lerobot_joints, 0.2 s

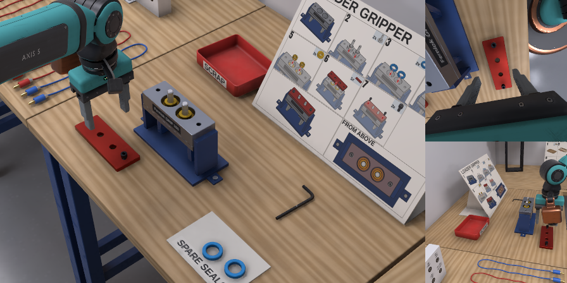R joints -22 -17 124 0 73 -68, 437 153 82, 0 0 -100, -100 0 0, 70. Camera -18 -731 956, 45 56 -70, 77 -63 0
{"j1.pos": -22.1, "j2.pos": -17.3, "j3.pos": 124.0, "j4.pos": 0.1, "j5.pos": 73.0, "j6.pos": -67.9, "grip.pos": 63}

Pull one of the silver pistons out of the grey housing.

{"j1.pos": -19.1, "j2.pos": -16.7, "j3.pos": 117.7, "j4.pos": 0.1, "j5.pos": 78.9, "j6.pos": -70.8, "grip.pos": 63}
